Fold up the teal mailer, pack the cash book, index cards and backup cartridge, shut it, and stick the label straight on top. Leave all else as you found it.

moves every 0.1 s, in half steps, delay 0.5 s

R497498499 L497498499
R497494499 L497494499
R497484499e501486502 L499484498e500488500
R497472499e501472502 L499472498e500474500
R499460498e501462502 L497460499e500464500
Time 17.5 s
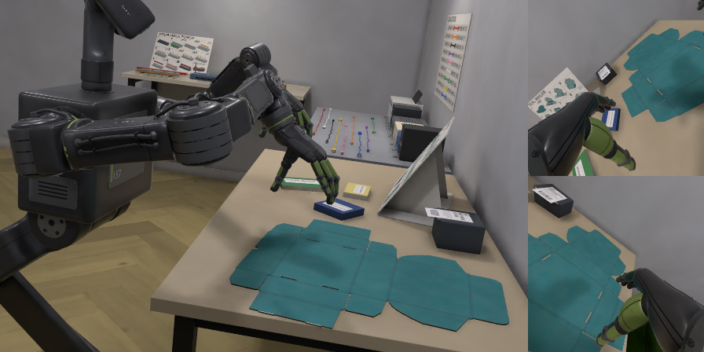C515 R537589547500600500597500474096t515488623i521606624m504606625r487607622l472604602e486551482 L528581645500600501404500526096t515512623i521394624m504394625r487393622l472396602e465582693

R499452498e501458502 L497450497e500456500
R497448499e501454504 L499448496e502452499
R497452499e501454502 L499452498e500456500
R497454499e501454502 L497452499e500458500
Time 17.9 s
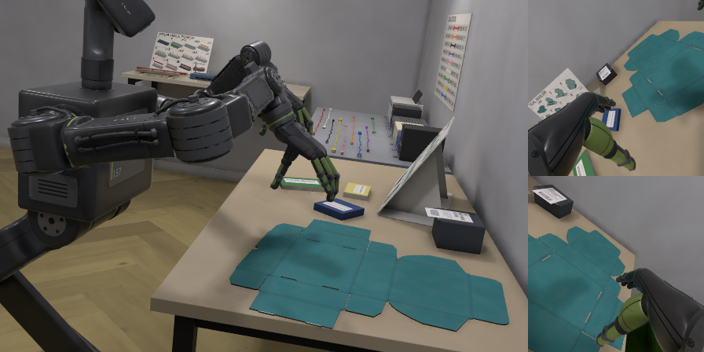C515 R537586547500600500597500474096t515488623i521606624m504606625r487607622l472604602e486550482 L528578645500600500404500526096t515512623i521394624m504394625r487393622l472396602e465581693

R497456499e501456502 L497454499e500460500
R497456499e501458502 L497456499e500460500
R497458499e501460502 L497456499e500462500
R497458499e501460502 L497456499e500462500
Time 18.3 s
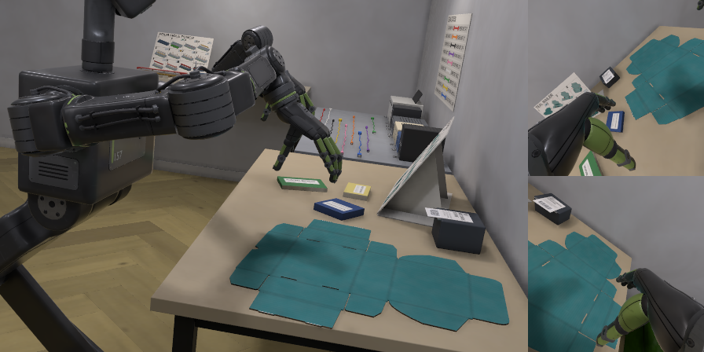C515 R537576547500600500597500474096t515488623i521606624m504606625r487607622l472604602e486541482 L528568645500600501404500526096t515512623i521394624m504394625r487393622l472396602e465571693

R497458499e501460502 L497458499e498462501
R497458499e501460502 L497458499e498462501
R497458499e501460502 L497458499e500464500
R497460497e501462502 L497460497e500464500
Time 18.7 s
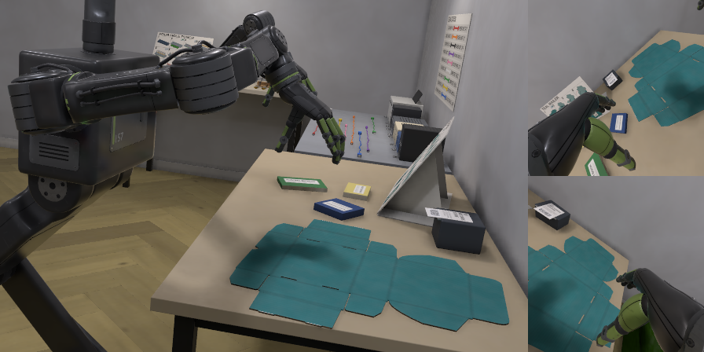C515 R537567547500600500597500474096t515488623i521606624m504606625r487607622l472604602e486531482 L528559645500600501404500526096t515512623i521394624m504394625r487393622l472396602e465561693

R497462497e501464502 L497462497e500466500
R497466499e503466501 L497466499e499470498
R497476499e503472501 L497476499e497480499
R497490499 L497488499
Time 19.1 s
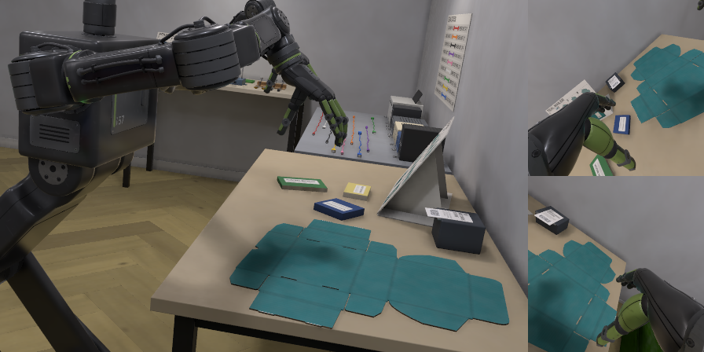C515 R537558548500600500597500474096t515488623i521606624m504606625r487607622l472604602e486522482 L528550645500600501404500526096t515512623i521394624m504394625r487393622l472396602e465552693

hold
hold
hold
hold
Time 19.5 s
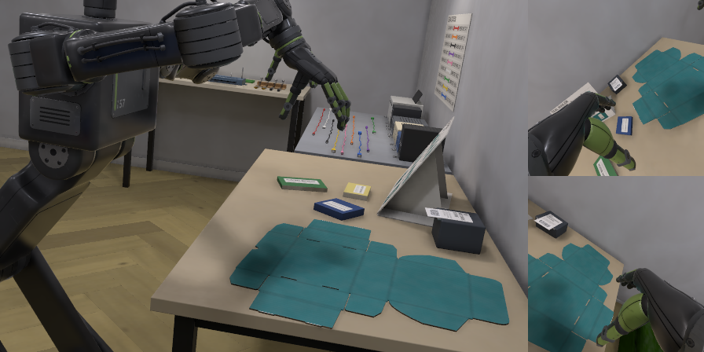C515 R537550547500600500597500474096t515488623i521606624m504606625r487607622l472604602e486514482 L528542645500600501404500526096t515512623i521394624m504394625r487393622l472396602e465544693

B499500500
B493504503
B481511508
B468518513
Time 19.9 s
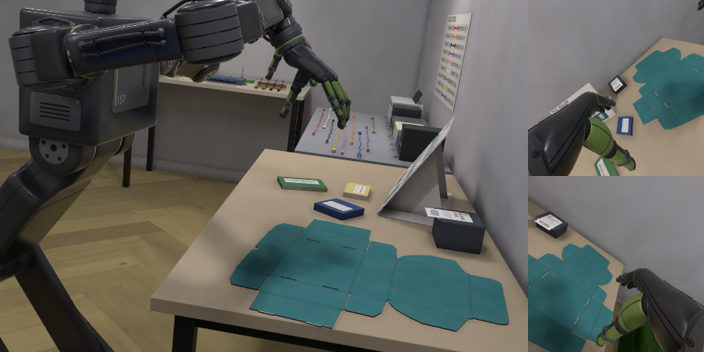C515 R537550547500600500597500474096t515488623i521606624m504606625r487607622l472604602e486512482 L528542645500600501404500526096t515512623i521394624m504394625r487393622l472396602e465543693

B458523516
B452526518
B450527519
B453525518
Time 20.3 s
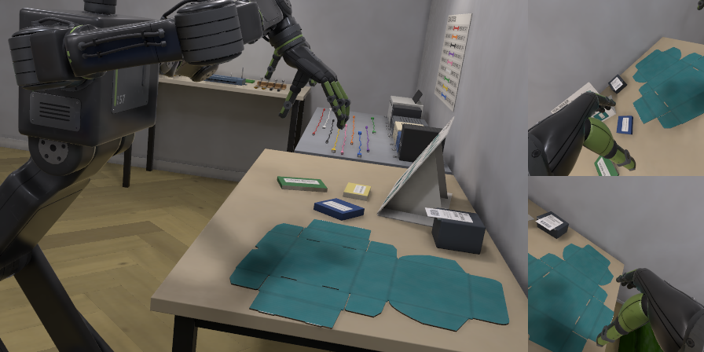C515 R536550549500600500597500475096t515488623i521606624m504606625r487607622l472604602e486512483 L527542646500600501403499526096t515512623i521394624m504394625r487393622l472396602e464543694

B461521515
B473515511
B486507506
hold
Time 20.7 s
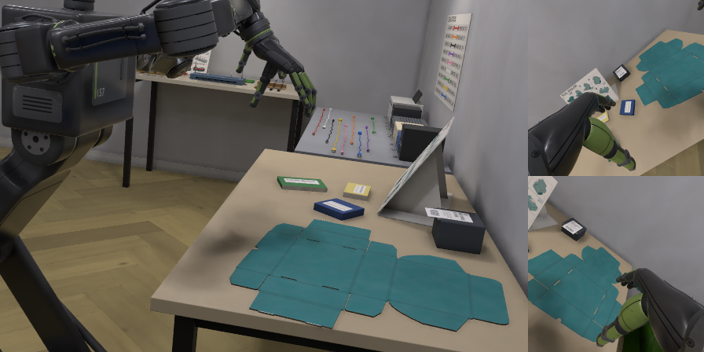C515 R519549571501600499598499480096t515488623i521606624m504606625r487607622l472604602e475512499 L505542668500600500402500521096t515512623i521394624m504394625r487393622l472396602e444544709

hold
hold
hold
hold
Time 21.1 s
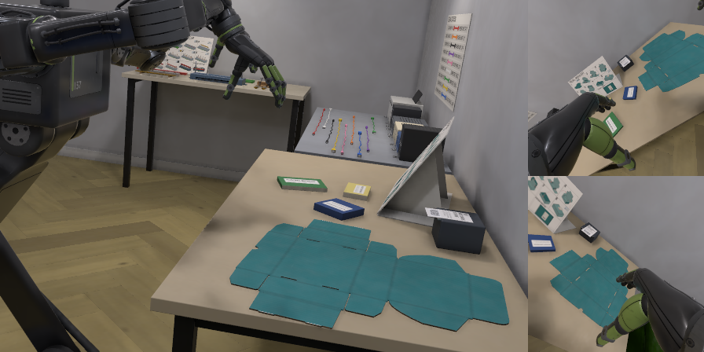C515 R506549587501600499599499484096t515488623i521606624m504606625r487607622l472604602e464512515 L488542683501600500401501517096t515512623i521394624m504394625r487393622l472396602e423543723

hold
hold
hold
hold
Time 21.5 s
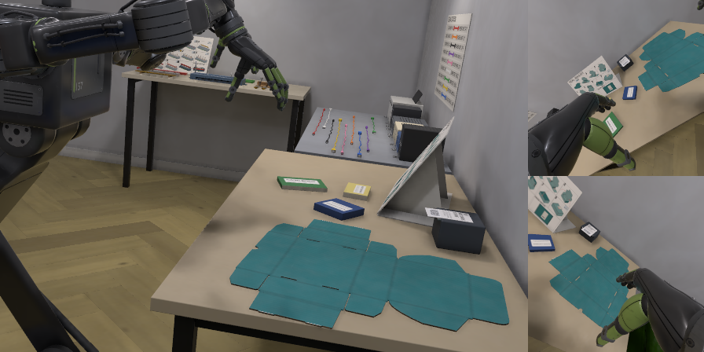C515 R508550585500600500599500484096t515488623i521606624m504606625r487607622l472604602e463513515 L490542682500600501401500517096t515512623i521394624m504394625r487393622l472396602e422543724

hold
hold
L498500501498500501500
L502504499496502501500
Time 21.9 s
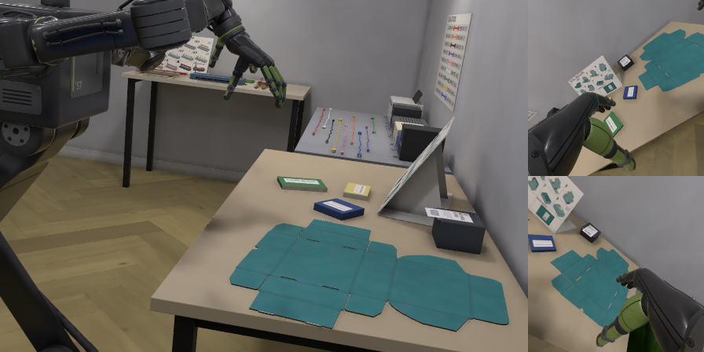C515 R507550587500600500599500484096t515488623i521606624m504606625r487607622l472604602e463512516 L489542683500600500401500517096t515512623i521394624m504394625r487393622l472396602e421543724

L506510500494502502500
L511514500494504502500e505518496
L515518501492504503500e507524495
L517522500489506504500e508524493
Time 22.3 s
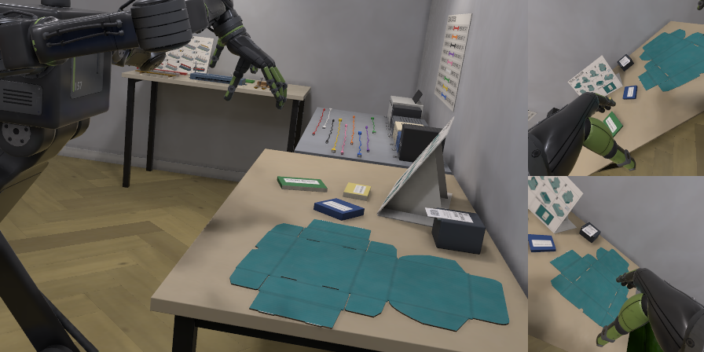C515 R507550586500600500599500484096t515488623i521606624m504606625r487607622l472604602e463512516 L489542683500600500401500517096t515512623i521394624m504394625r487393622l472396602e421543724

L520530497487508507500e510528492
L525536493485508505500e515534488
L528540490485508505500e515536488
L533544486485510505500e519532487
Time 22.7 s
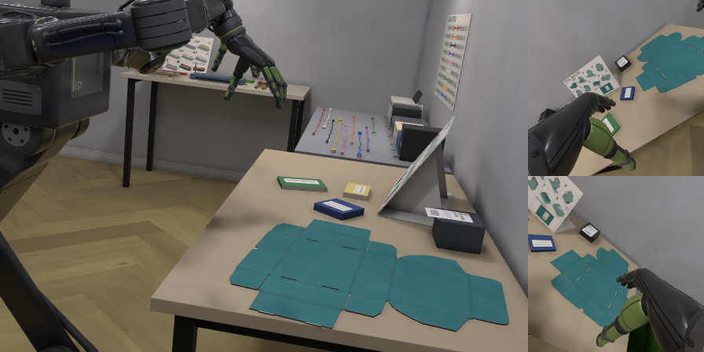C515 R507550586500600500599500484096t515488623i521606624m504606625r487607622l472604602e463512516 L491545683498600496402499519096t515512623i521394624m504394625r487393622l472396602e422545723

L535550479483514506500e524536483
L539554472482514504500e528540477
L542556464484516503500e534538475
L544558455484518503500e539536472
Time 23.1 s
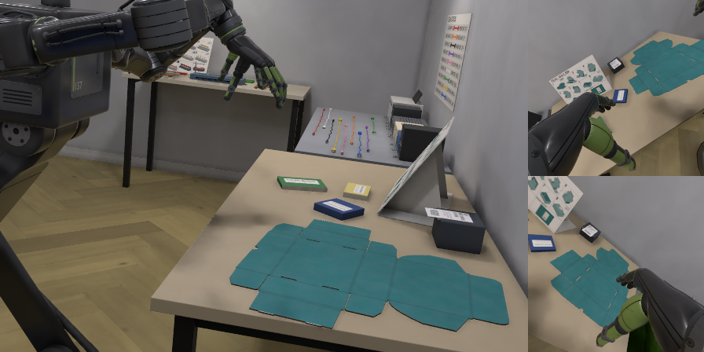C515 R507550586500600500599500484096t515488623i521606624m504606625r487607622l472604602e463512516 L497552682493599486403497525096t515512623i521394624m504394625r487393622l472396602e424551722

L545560446484518503500e542534468
L546560437488520502500e546528467
L545560429490522501500e549522464
L542558421492522501500e550518461
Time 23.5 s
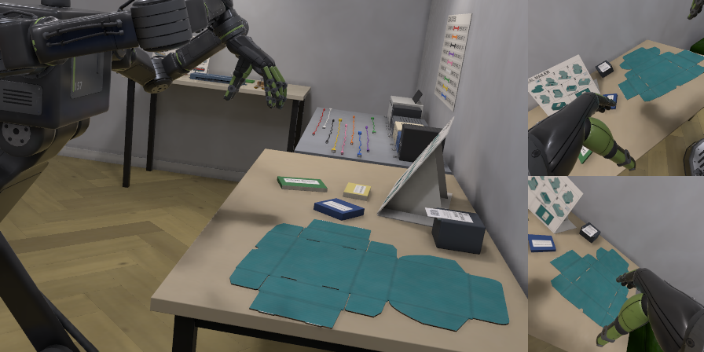C515 R507550586500600500599500484096t515488623i521606624m504606625r487607622l472604602e463512516 L505564677486596474406496535096t515512623i521394624m504394625r487393622l472396602e429559718

L541556418496522499500e550512461
L538554415499524496500e555508457
L536550415501524496500e554502455
L532546417504522494500e554496455
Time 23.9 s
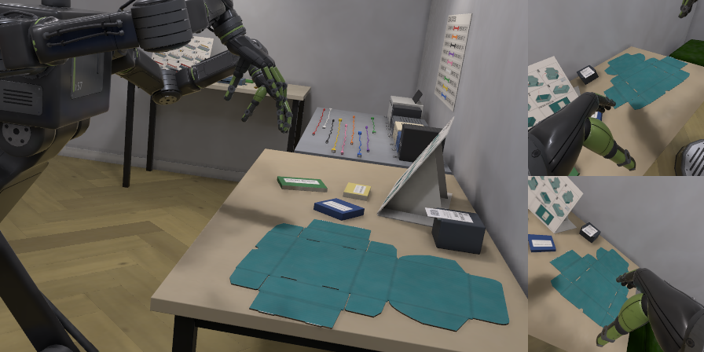C515 R507550586500600500599500484096t515488623i521606624m504606625r487607622l472604602e463512516 L516577665478592467413497550096t515512623i521394624m504394625r487393622l472396602e439565711

L530542422508522493500e554490454
L527538427510522492500e552484454
L525532434511522490500e548480456
L524528443515522488500e544476457
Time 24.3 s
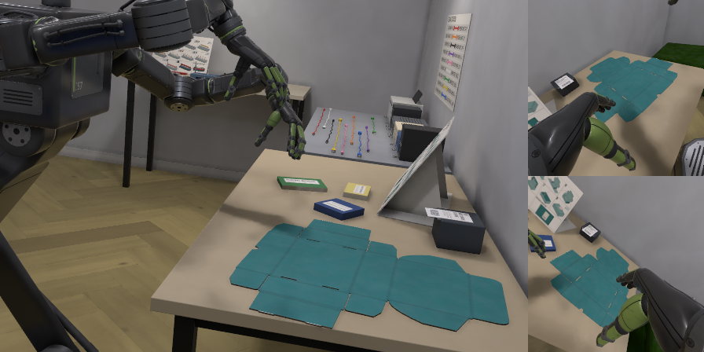C515 R507550586500600500599500484096t515488623i521606624m504606625r487607622l472604602e463512516 L525590647472591469424499565096t515512623i521394624m504394625r487393622l472396602e451568702

L524524453517520488500e540474458
L525518462517516488500e537472461
L525514468516516486500e535470462
L524508477516514486500e529470467
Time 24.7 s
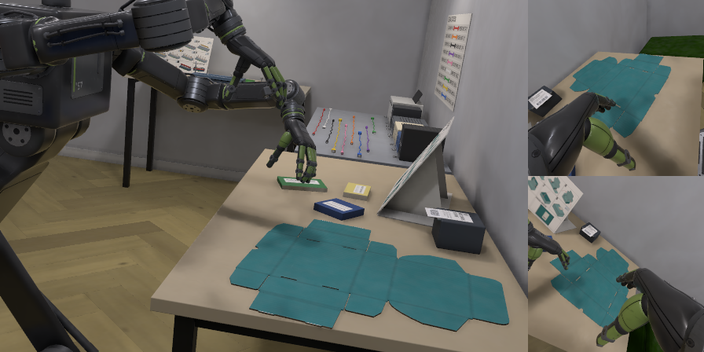C515 R507550586500600500599500484096t515488623i521606624m504606625r487607622l472604602e463512516 L532600631472594480436497577096t515512623i521394624m504394625r487393622l472396602e463566692

L524504483517512488500e525472468
L521502488515512488500e522474471
L518500491513510489500e519478474
L516496497511508490500e514480480
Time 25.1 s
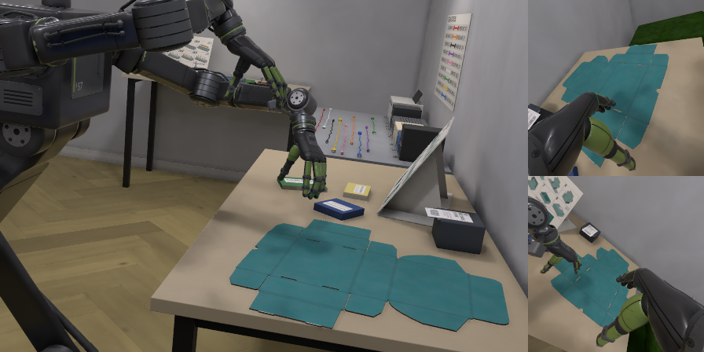C515 R507550586500600500599500484096t515488623i521606624m504606625r487607622l472604602e463512516 L539605622478597495448492585096t515512623i521394624m504394625r487393622l472396602e472560683

L512498498508506493500e509486484
L509496497506504494500e508490487
hold
L499496498
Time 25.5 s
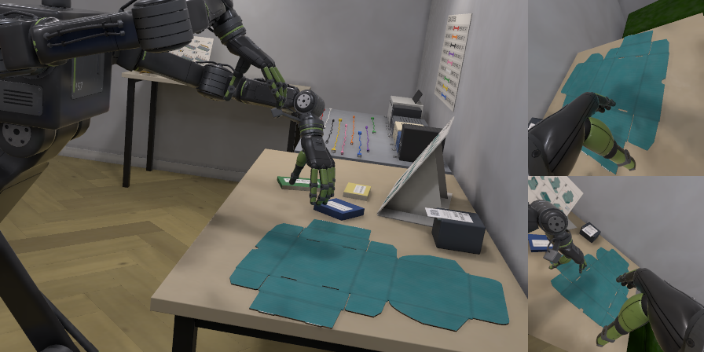C515 R507550586500600500599500484096t515488623i521606624m504606625r487607622l472604602e463512516 L545607620487599509455486588096t515512623i521394624m504394625r487393622l472396602e478554676

hold
hold
hold
hold
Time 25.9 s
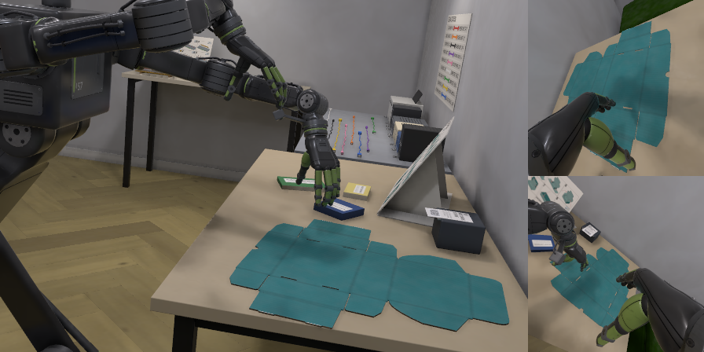C515 R507550586500600500599500484096t515488623i521606624m504606625r487607622l472604602e463512516 L548607620492599515458483589096t515512623i521394624m504394625r487393622l472396602e480550674

hold
L495494498
hold
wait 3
R496500499503500501500
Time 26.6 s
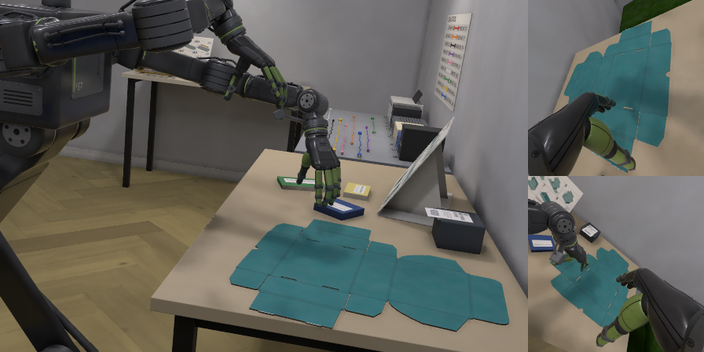C515 R507550586500600500599500484096t515488623i521606624m504606625r487607622l472604602e463512516 L548607620492599515458483589096t515512623i521394624m504394625r487393622l472396602e480550673

R492504503506500504500
R488508508509502507500
R485512512515502512500e501508496
R481518517519502517500e500508494
R477520519523504522500e501516491
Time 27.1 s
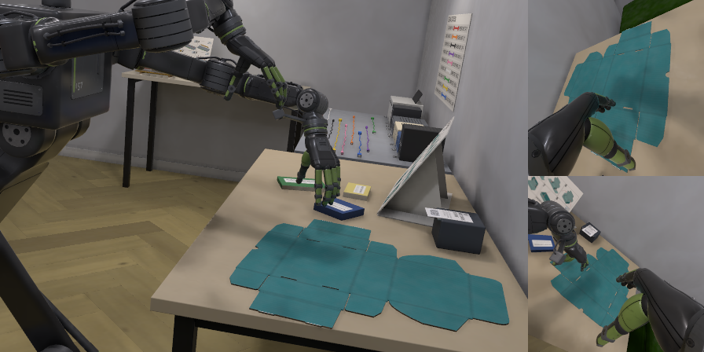C515 R507550586500600500599500484096t515488623i521606624m504606625r487607622l472604602e463512516 L548607620492599515458483589096t515512623i521394624m504394625r487393622l472396602e480550674

R472520523528506526500e502524489
R468520528534508530500e502526487
R463518534538512535500e502530487
R460510537541514539500e500528487
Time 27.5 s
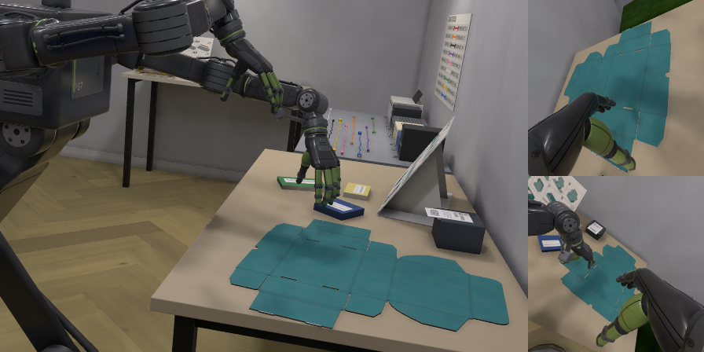C515 R505552589493599509598509483096t515488623i521606624m504606625r487607622l472604602e464514515 L548607620492599515458483589096t515512623i521394624m504394625r487393622l472396602e480550674

R459502540543516544500e499534485
R457494541547520549500e498538484
R460482542549524555500e495536479
R467470539551528560500e496542482
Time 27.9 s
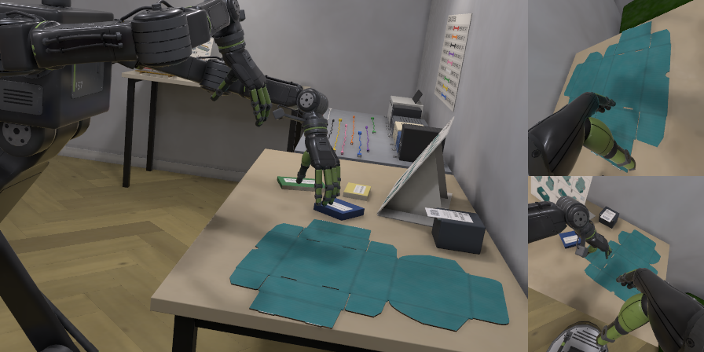C515 R498557596473591531593533483096t515488623i521606624m504606625r487607622l472604602e464518513 L548607620492599515458483589096t515512623i521394624m504394625r487393622l472396602e480550674

R476458534553532566500e495546479
R488446527552534571500e489544476
R504442518553536577500e488552479
R522432507552538581500e486550477
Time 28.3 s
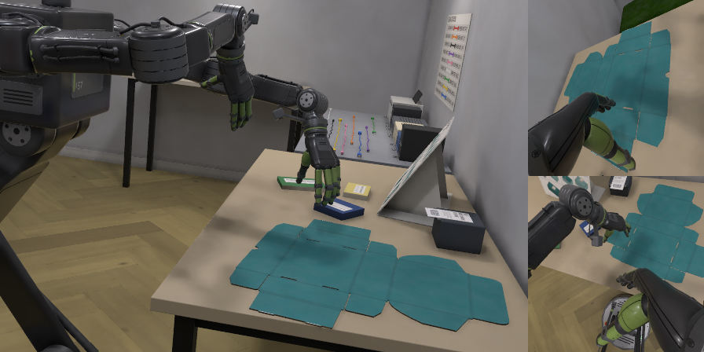C515 R488556607453562563573567489096t515488623i521606624m504606625r487607622l472604602e464525510 L548606620492599515458483589096t515512623i521394624m504394625r487393622l472396602e480550674

R538436495552540588500e484552478
R558440479552540592500e482550479
R578448462551540597500e480548479
R591464447550540601500e478550480
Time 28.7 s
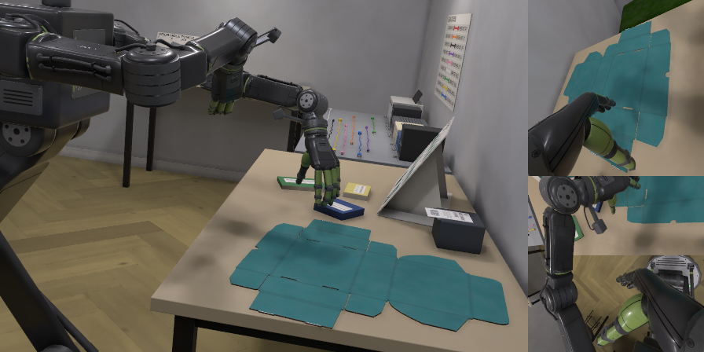C515 R485545615455505589529595510096t515488623i521606624m504606625r487607622l472604602e462534505 L548607620492599515458483589096t515512623i521394624m504394625r487393622l472396602e480550674

R602484434550538605500e476548481
R610506421550538605500e474544480
R610530410550536605500e472544480
R605556401549534608500e472540482
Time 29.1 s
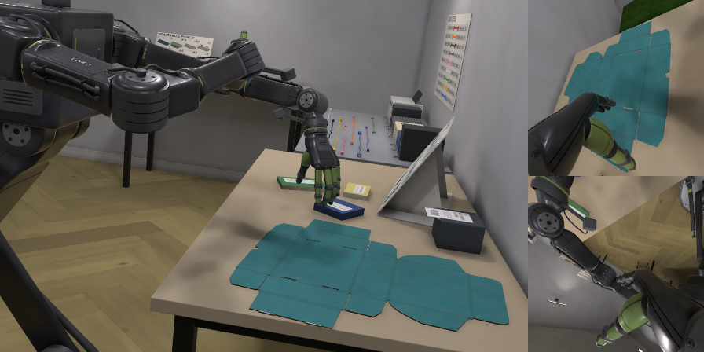C515 R497529613499452587474585546096t515488623i521606624m504606625r487607622l472604602e459544501 L548606620492599515458483589096t515512623i521394624m504394625r487393622l472396602e480550674

R596578398549534608500e471538483
R579598400550534605500e471534483
R560616405550532605500
R538628410549528604500 L496498499
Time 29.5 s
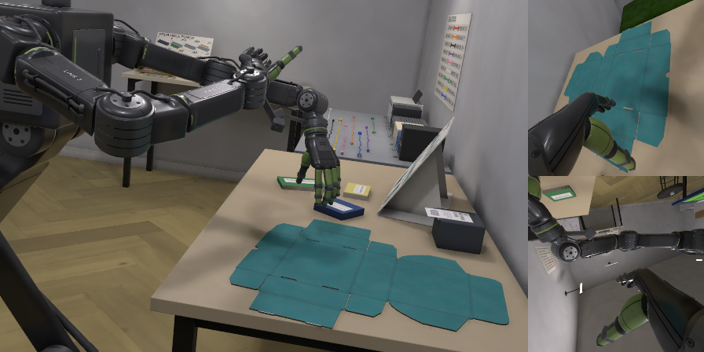C515 R523527597564449557447524581096t515488623i521606624m504606625r487607622l472604602e454553496 L548607620492599515458483589096t515512623i521394624m504394625r487393622l472396602e480550674

R518634417549528602500
R498634429547526598500
R479630440546524594500e474520488
R461622450541524592500e475522490
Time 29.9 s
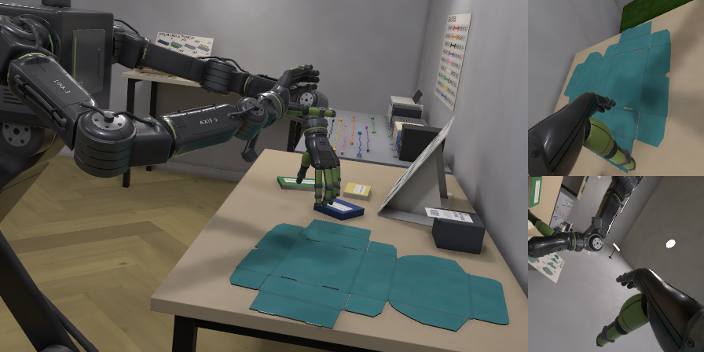C515 R545548573596503526478456587096t515488623i521606624m504606625r487607622l472604602e447561491 L548607619492599515458483589096t515512623i521394624m504394625r487393622l472396602e480550674

R447614464538522589500
R436598469532520584500
R432580475522514579500
R436556480509506567500
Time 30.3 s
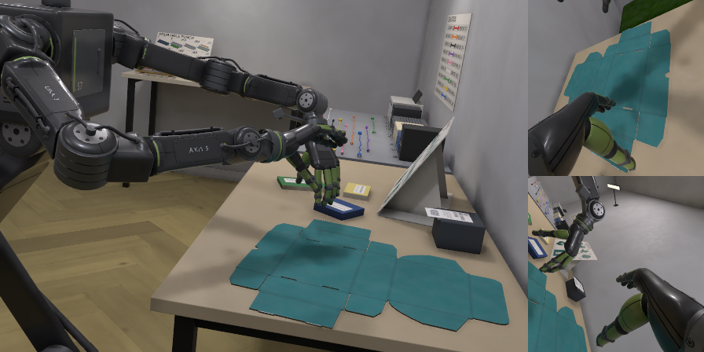C515 R547581556575563521539433563096t515488623i521606624m504606625r487607622l472604602e441566487 L548607619492599515458483589096t515512623i521394624m504394625r487393622l472396602e480550674

R447532481493498551500
R459514474478490535500e520466497
R476496468471486521500e525458498
R487488464469484513500e525456500
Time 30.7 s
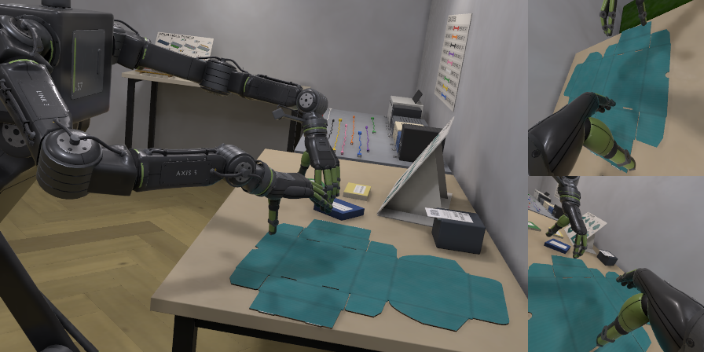C515 R533606548526590535584461537096t515488623i521606624m504606625r487607622l472604602e435569484 L547607619492599515458483589096t515512623i521394624m504394625r487393622l472396602e480550674

R494484464468486507500e526458501
R499480466470488504500
R500480470473488503500
R500482475479490501500
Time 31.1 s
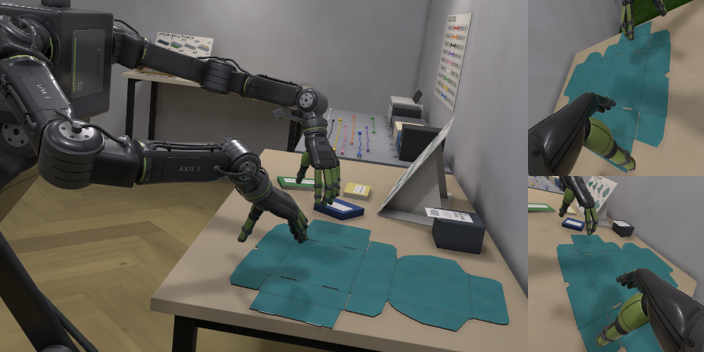C515 R522613543493596528591495540096t515488623i521606624m504606625r487607622l472604602e437564482 L548607619492599515458483589096t515512623i521394624m504394625r487393622l472396602e480550674

R499484479483492500500
R501486485487496500500
R500490489492498501500e507484502
R499494496496498499500
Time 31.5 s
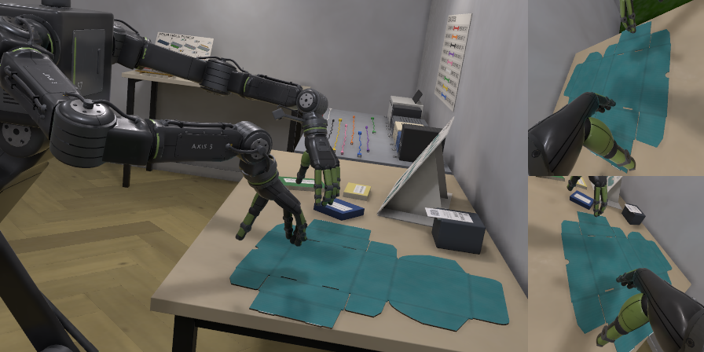C515 R521610534485599504587511549096t515488623i521606624m504606625r487607622l472604602e441555482 L547607619492599515458483589096t515512623i521394624m504394625r487393622l472396602e480550674

hold
R498498501
hold
hold
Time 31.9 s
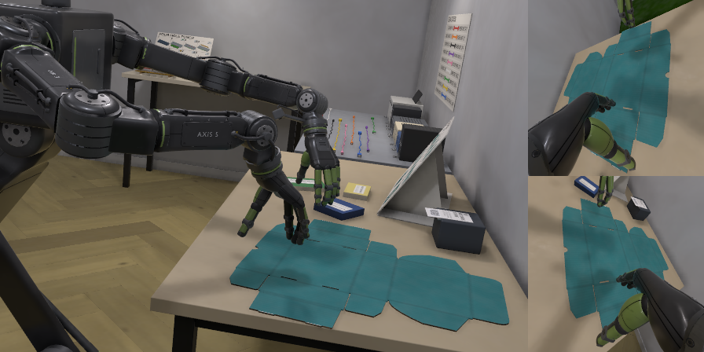C515 R521607530485599492584517551096t515488623i521606624m504606625r487607622l472604602e443552482 L547607619492599515458483589096t515512623i521394624m504394625r487393622l472396602e480550674

hold
hold
R496496501
hold
R496496501
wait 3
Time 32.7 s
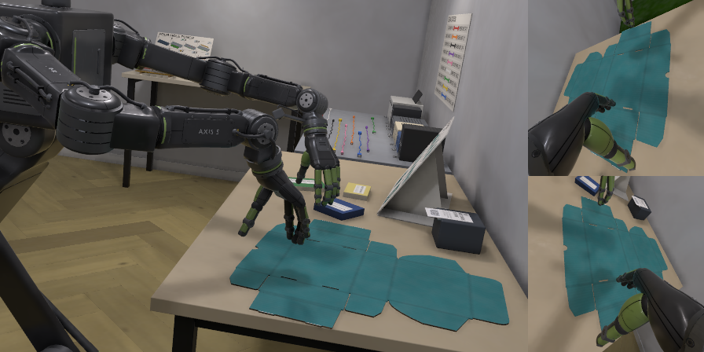C515 R521607529485598491584517551096t515488623i521606624m504606625r487607622l472604602e443550482 L548607619492599515458483589096t515512623i521394624m504394625r487393622l472396602e480550674

Lt514491502i501494498m500497500
Lt545465498i502482491m500486497r499494498l499499499
Lt560434481i504473484m500477494r498484493l497496498
Lt543413461i505469477m500465485r496469482l493489492
Lt504416453i503480483m500470483r496475485l489481483
Lt481444467i502490490r497479484l491487487
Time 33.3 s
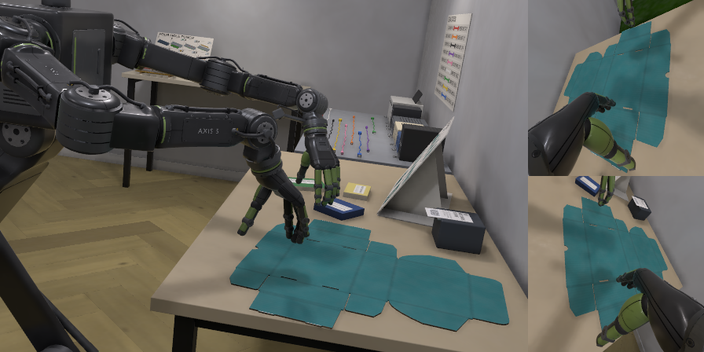C515 R521607529485598491584517551096t515488623i521606624m504606625r487607622l472604602e443550482 L548607619492599515458483589096t515512623i521394624m504394625r487393622l472396602e480550674

Lt478473485i501496495m500489489r498490490l495493492
Lt489492497i501496495l498497496
Lt494497499
Rt514509502i501506498m500502500 Lr500499499
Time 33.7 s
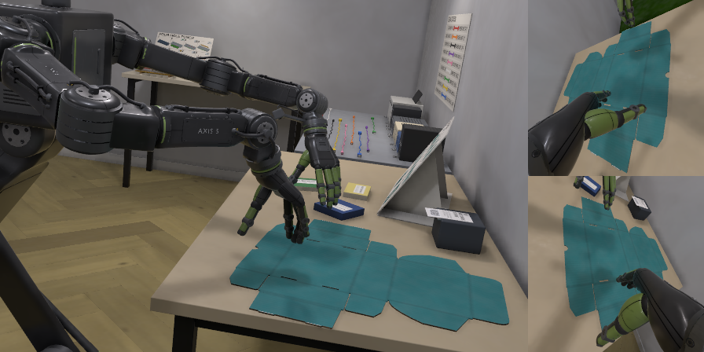C515 R521607529485598491584517551096t515488623i521606624m504606625r487607622l472604602e443550482 L547607619492599515458483589059t580438599i526365606m504363616r485370611l467390598e480550674

Rt545536498i502518491m500514497r499507498l499501499 Lt498499499
Rt560566481i504527484m500528492r498516493l497504498 Ll499496495
Rt543587461i505531477m500538482r496531482l493511492
Rt504584453i503520483r496525484l489519483
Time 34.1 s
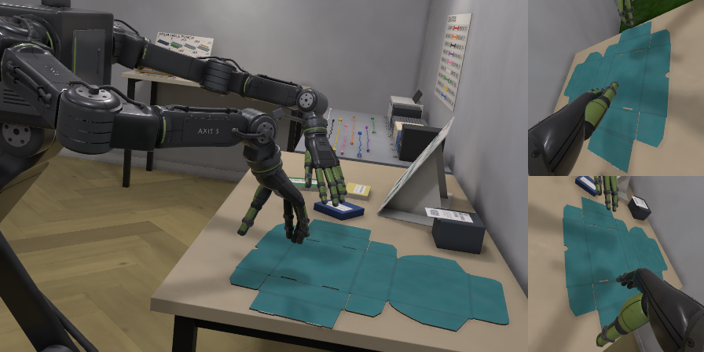C515 R521607529485598491584517551096t515488623i521606624m504606625r487607622l472604602e443550482 L548607619492599515458483589029t558398575i526361602m504348602r482356598l461381590e480550674

Rt481556467i502510490m501519485r497521484l491513487
Rt478527485i501504495m501509491r498510490l495507492
Rt487509497l498503496
R500502500t494503499m500502498 L500502500
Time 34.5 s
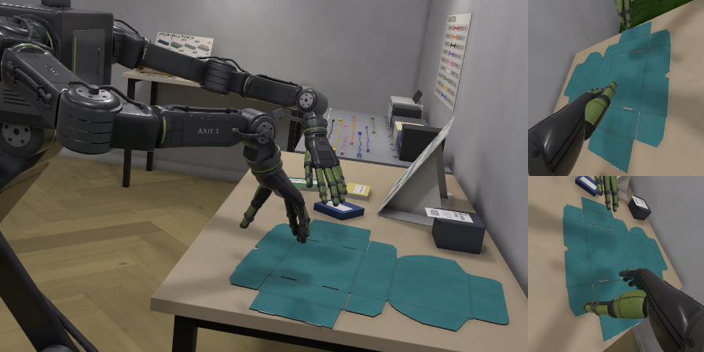C515 R521607529485598491584517551080t569532616i524626614m504627621r486618618l470605602e443550482 L548607619492599515458483589028t556396574i527361602m504347602r482355597l461380589e480550674

R510530503i500504496r500501499 L508532497502500499500
R522566507t499500500l500501498 L515566495
R528584507t499501500l499503496 L520584495
R529584509i500503496 L520586495
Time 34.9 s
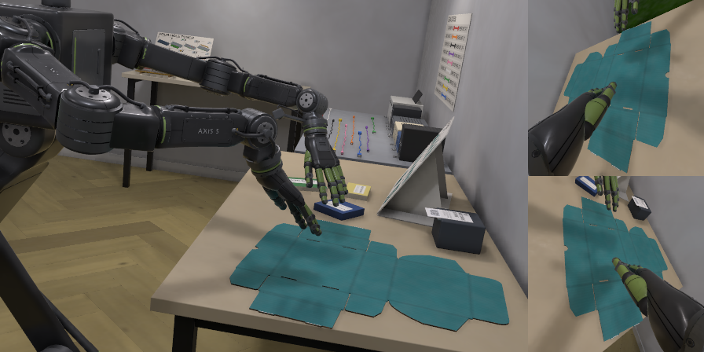C515 R521607529485598491584517551029t560602575i526639603m505652603r482644599l461619591e443550482 L548607619492599515458483589028t556396574i527361602m504347602r482355597l460379588e480550674

R522572507l499504495 L513574495
R513560506t501500500 L505558496
R504548505t500500499i501503496 L499546496l500501500
R499538504t500500499 L495540498
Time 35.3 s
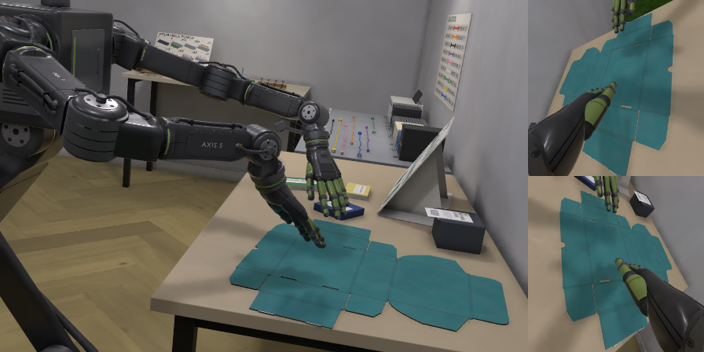C515 R524617530485598491584518551029t556604575i526641600m505653602r482645597l461619590e445554485 L550616619492598516458482589028t556396574i527361602m504347602r482355597l460379588e480553669

R499522503t497501500 L492528501
Rt494502501i500502497 Li499497496m500501502l499496495
Rt498501501m501498503 Lm501502503
Li500497496
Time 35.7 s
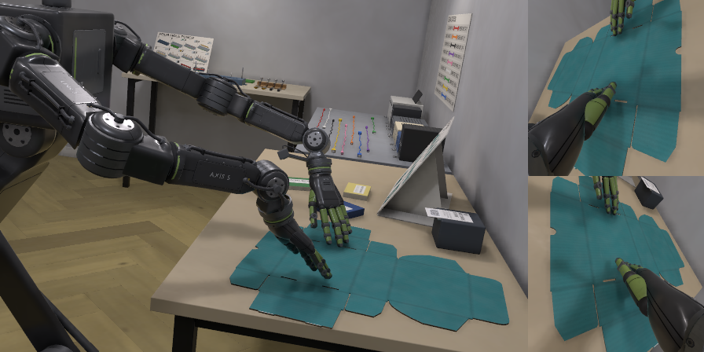C515 R529632532484598491584518551029t556604575i526642600m505653602r482645597l461620589e449562493 L554632618492598516458483589028t556396574i527361602m504347601r482355597l460379588e481561657

R496508499i500503496m501496504 Lm501504505
R481510500t501500500i500502497m500496505 L477512502i500498496m501504506
R465512502498498505500t502500500i500502497m500495505e488496483 L459508504511498507500i500498496e490502556
R455512503t501500500 L445506507i502498496m502506508e487498566
